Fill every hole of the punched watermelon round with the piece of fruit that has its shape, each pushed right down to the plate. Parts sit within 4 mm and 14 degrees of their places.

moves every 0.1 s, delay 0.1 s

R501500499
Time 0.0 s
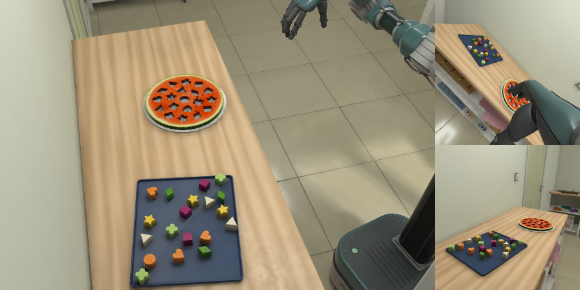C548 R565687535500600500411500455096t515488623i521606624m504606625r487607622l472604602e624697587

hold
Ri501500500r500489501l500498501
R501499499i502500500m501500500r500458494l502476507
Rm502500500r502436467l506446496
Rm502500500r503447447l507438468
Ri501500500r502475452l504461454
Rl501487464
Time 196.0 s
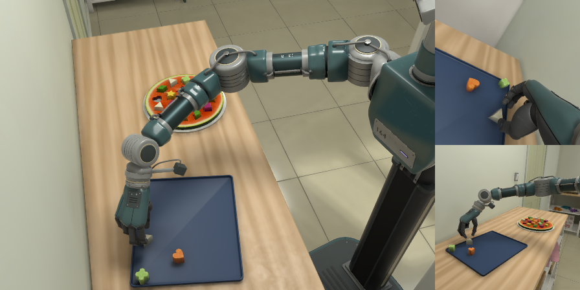C548 R454751403499600500484500401028t515525624i524568625m506568625r490540566l478539559e510685488

hold
R502500501
hold
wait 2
R502503500
R502507500500499500500
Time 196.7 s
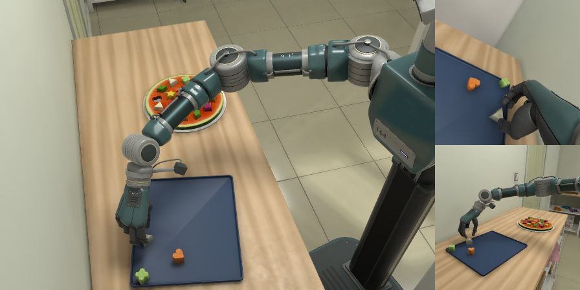C548 R455751403499600500484500401028t515525624i524568625m506568625r490540566l478539559e510686488

R501510500
R501511499
R502511499
R502509499
hold
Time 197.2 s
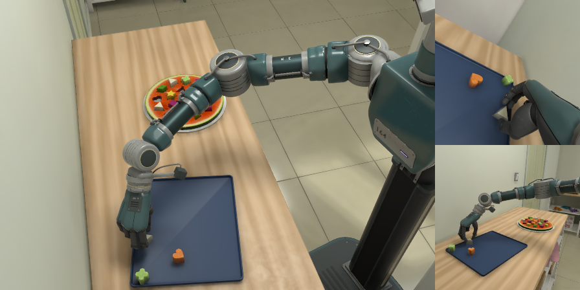C548 R455757403499600500485500401028t515525624i524568625m506568625r490540566l478539559e511689487

R502500500
hold
hold
Rt500502500i500498500m500497500
Rt500507500i500496500m500495500
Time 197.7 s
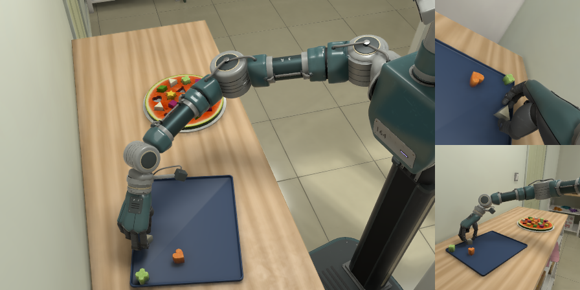C548 R455758403499600500484500401027t515526624i524568625m506568625r490540566l478539559e511689487

Rt500509500i500496500m500495500
Rt500503500i500495500m500495500
Rt500503500i500495500m500495500
Rt500498500m500499500
Rt500503499i499500500m500499499
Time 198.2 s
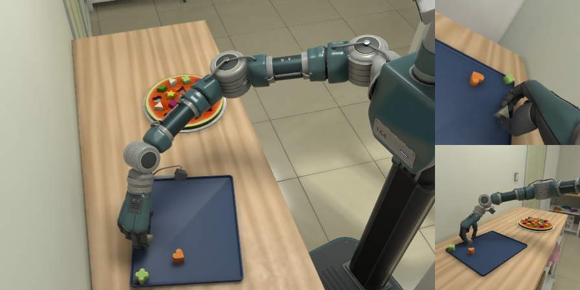C548 R455758403499600500484499401016t515530624i524562626m506561626r490540566l478539559e511689487

Rt501509498i499499499m500498498r500500498l501500499
Rt501511498i499497499m500496498r500500497l501500497
Rt500507499
Ri499495499m500495499r500500497
Rr500500497l500500498
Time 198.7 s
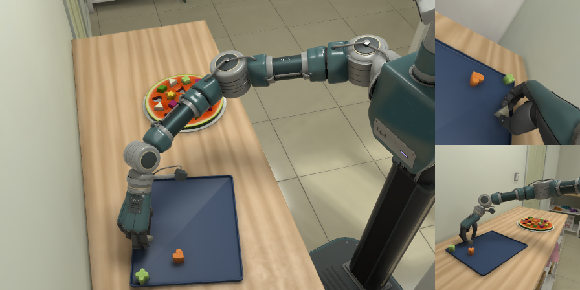C548 R455758403499600500484500401015t515532624i524562625m507562625r490540563l479539557e511689487

Rt500506498l500500498
Rt500507498r500500497l500500498
Ri500497499r500500497l500501498
R502493500
R502484501
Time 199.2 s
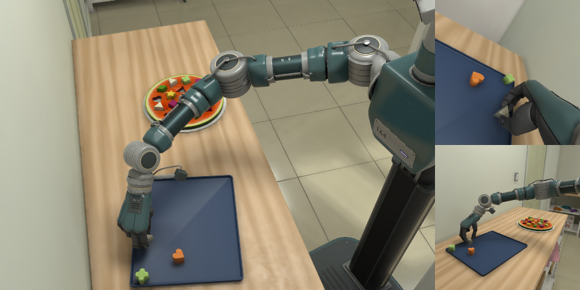C548 R455757403499600500485500401014t515532624i524561625m507561625r491540559l479540553e511689487

R502473506r499501499l500501498
R503467515501501500500e500481518
R505473533501505500500e504481534
R506482548500509500500t500508498i499497499r500501499e510487546
R507491556500511499500m499496498e517491552
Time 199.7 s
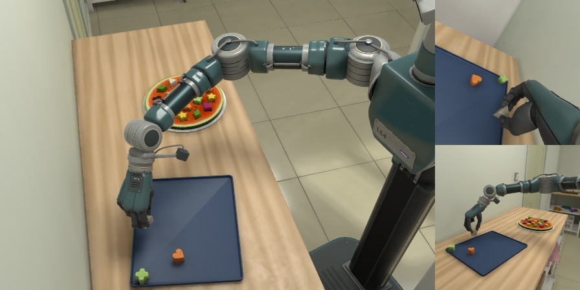C548 R456744416499600500478500402014t515532624i524561625m507561625r490541557l478541552e513680502

R507495557500512499500t501510497i499496499m499495498r500501499e519493548
R508498556500512500500r500501499e521494545
R508499555500511500500t501511497i499494499m500494498e524493543
R507499555500511500500i499494498r500501499
R507499556500512500500
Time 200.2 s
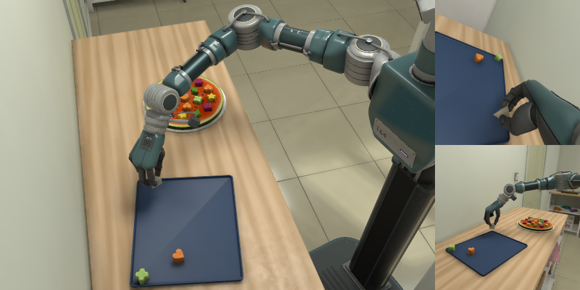C548 R459743447499600500457499409013t515533624i524561625m506561625r490542556l478541551e525676527

R507499557501512500500
R508500557501512500500
R507499555500511500500
R507499555500511500500
R507499556500512499500
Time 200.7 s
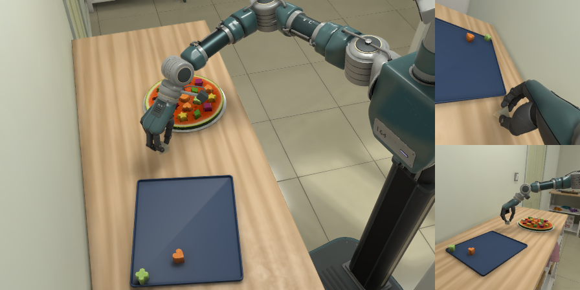C548 R461743474499600500441499419013t515533624i524561625m506560625r490543556l478541551e538674541

R507499556501512499500
R507499556501511500500
R507499556500511500500
R507499556500512500500
R507499556500512500500
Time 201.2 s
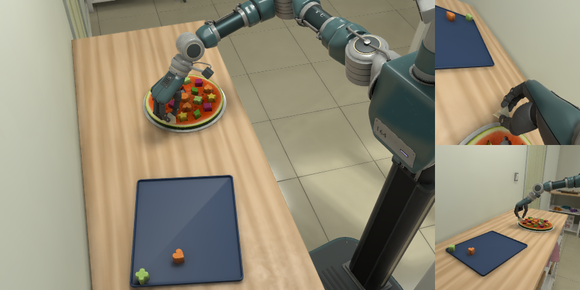C548 R464743508500600500423500436013t515533624i524561625m506560625r490543556l478541551e556670553

R507499555501512500500
R507499556501512500500t500511497i499496499
R508500556500511500500
R507502555500511501500e514501506
R506505549500510501500
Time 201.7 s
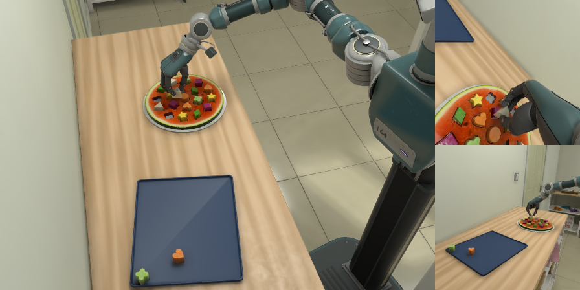C548 R467744539500600501411500454013t515533624i524561625m506560625r490543556l478541551e566668557

R506507542500507500500
R505509529501504500500
R502509515
R501506505
hold
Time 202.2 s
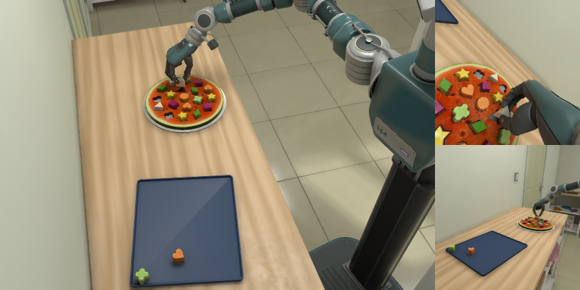C548 R468748553500600501408500460013t515533624i524561625m506560625r490543556l478541551e567669557

hold
hold
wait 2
R501499497
hold
hold
